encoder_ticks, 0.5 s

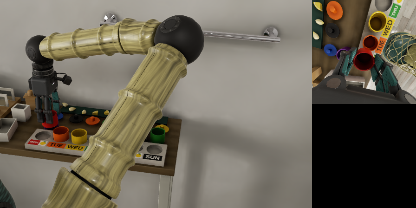R joints 130 25 64 111 -58 -73 -18, 620 22 107, 1 0 -100, -100 -2 -1, 50. Torso joints 418. Camera -300 -463 714, 87 11 -49, 16 -99 5
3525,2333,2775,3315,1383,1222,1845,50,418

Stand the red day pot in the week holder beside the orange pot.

3505,2298,2763,3328,1363,1269,1882,47,418
